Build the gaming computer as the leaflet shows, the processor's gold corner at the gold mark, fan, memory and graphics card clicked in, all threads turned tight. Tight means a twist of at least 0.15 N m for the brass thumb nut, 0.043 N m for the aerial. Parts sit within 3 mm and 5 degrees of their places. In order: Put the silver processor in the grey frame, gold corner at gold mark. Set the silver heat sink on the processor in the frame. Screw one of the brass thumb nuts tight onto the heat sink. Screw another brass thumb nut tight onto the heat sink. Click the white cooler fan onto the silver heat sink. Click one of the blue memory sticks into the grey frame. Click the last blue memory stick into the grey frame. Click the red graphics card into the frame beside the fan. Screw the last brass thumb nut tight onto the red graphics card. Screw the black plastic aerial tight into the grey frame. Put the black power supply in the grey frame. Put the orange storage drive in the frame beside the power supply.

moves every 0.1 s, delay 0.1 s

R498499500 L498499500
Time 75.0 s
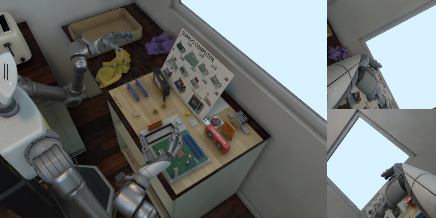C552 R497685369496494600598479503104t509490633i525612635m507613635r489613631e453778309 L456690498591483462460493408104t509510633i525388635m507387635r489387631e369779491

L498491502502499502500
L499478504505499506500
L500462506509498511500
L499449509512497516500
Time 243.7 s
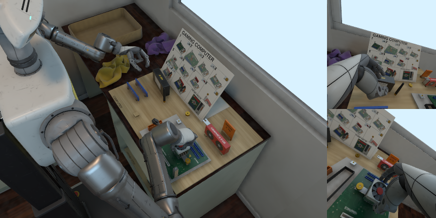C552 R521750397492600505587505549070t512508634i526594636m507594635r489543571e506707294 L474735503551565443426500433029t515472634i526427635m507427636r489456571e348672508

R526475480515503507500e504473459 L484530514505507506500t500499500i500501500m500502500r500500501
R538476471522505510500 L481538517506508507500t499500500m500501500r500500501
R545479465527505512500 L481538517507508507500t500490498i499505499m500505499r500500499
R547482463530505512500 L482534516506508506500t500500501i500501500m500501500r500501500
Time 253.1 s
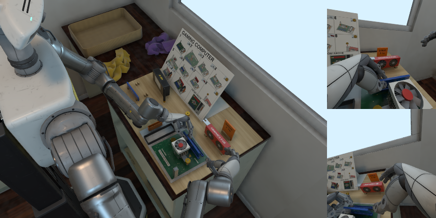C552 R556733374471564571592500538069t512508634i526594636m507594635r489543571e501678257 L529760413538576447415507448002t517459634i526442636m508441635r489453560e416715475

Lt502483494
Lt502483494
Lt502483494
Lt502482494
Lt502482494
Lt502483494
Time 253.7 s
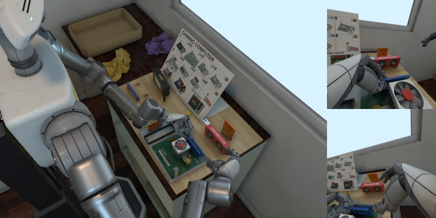C552 R556733374471564571592500538069t512508634i526594636m507594635r489543571e501678257 L529760413538576447415507448002t517459634i526442636m508441635r489453560e415715475

Lt502483494
L498500501501500498500t502483494
L498501500501500497500t502483494
L498502500t502483494
L499503500500500499500t502483494
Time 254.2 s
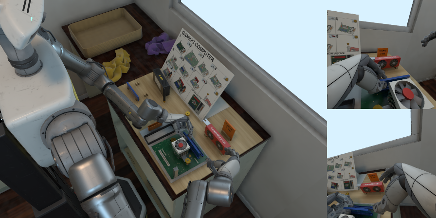C552 R556733374471564571592500538069t512508634i526594636m507594635r489543571e501678257 L529761413540575448415509448002t517459634i526442636m508441635r489453560e414716473

L499504501t502483494
L499504501t502483494
Lt502483494
Lt502483494
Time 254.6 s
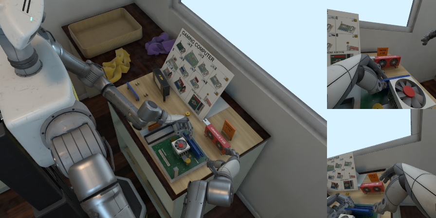C552 R556733374471564571592500538069t512508634i526594636m507594635r489543571e501678257 L529763413540575448415510448002t517459634i526441636m508442635r489453560e413717472

Lt502483494i498509496m498509495
Lt502483494
Lt502478491i497511495m498511494
Lt505463481i495518491m499518489r500501501
L499500500t507455473i494523488m499523486
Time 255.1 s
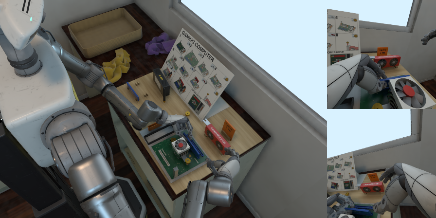C552 R556733374471564571592500538069t512508634i526594636m507594635r489543571e501678257 L529762413540575448415510448001t517458634i524441635m505441635r489453560e414717472

Lt506455473i496525486m499523485
L498501500t506456473i497526486r500499500
L498503500t506456473i495525487
L499505500501499500500t506456473i494524487m498523485e503500498
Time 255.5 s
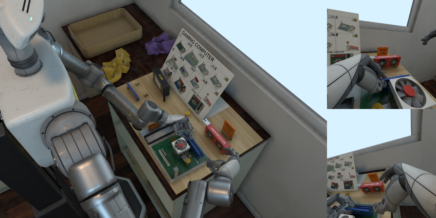C552 R556733375471564571592500538069t512508634i526594636m507594635r489543571e501678257 L529763413541575448415510448000t517458634i526442635m507442635r489453561e413717472

L500506500t506456473r500500499
L500508500502500501500t505456473
L500510499503500502500t505456473
L500510499504500503500t505457473
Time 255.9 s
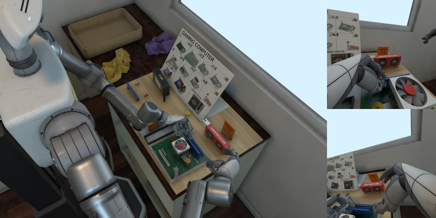C552 R555733374471564571592500538069t512508634i526594636m507594635r489543571e501678258 L529764413540577450416510447000t517458633i526441635m506442635r489453560e415717472

L500511499504500503500t507455472i494524488m498523486
L499513500504500503500t507455472
L499515500504500503500t507456473
L500517500504500503500t506456472
